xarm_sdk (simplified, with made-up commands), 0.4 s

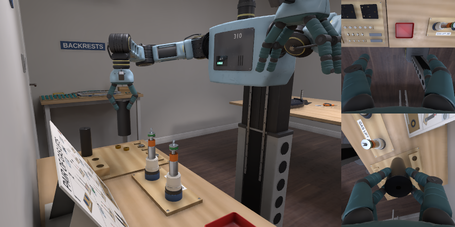R 487 -168 269, 1 -1 -100, 94 -33 1, 26, tips 19 -20 130, 19 22 131, -19 24 131, -19 -23 131. L 321 371 412, 0 0 -100, 0 -100 0, 112, tips 19 66 131, 19 -66 131, -19 -66 131, -19 66 131. Base. Camera 758 632 416, -50 -84 -21, -86 51 0
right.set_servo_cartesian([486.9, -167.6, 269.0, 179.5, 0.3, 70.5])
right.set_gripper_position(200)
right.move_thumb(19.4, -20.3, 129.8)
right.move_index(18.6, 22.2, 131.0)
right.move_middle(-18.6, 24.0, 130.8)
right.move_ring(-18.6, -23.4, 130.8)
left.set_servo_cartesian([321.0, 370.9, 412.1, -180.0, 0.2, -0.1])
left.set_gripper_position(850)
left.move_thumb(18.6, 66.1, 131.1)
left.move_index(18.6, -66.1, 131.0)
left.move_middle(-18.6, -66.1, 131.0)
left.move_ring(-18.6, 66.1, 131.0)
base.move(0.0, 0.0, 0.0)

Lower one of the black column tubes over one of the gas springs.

right.set_servo_cartesian([445.4, -61.4, 320.6, 179.7, 0.2, 70.6])
right.set_gripper_position(87)
right.move_thumb(18.3, 3.4, 119.5)
right.move_index(18.6, -14.6, 110.7)
right.move_middle(-18.6, -13.8, 110.7)
right.move_ring(-18.6, 14.9, 109.9)
left.set_servo_cartesian([320.7, 371.2, 412.1, -180.1, 0.1, -0.1])
base.move(-0.1, -0.2, 0.0)
